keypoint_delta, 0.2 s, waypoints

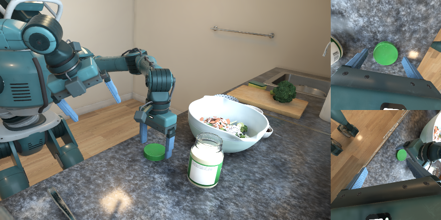R -163 246 528, 34 87 34, 88 -42 20, 110. L -1 382 568, 1 100 0, -73 1 68, 96. Camera 410, 3 41 91, 100 -8 0

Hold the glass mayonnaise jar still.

R500500500500501499500501499 L500511499529500472471501527
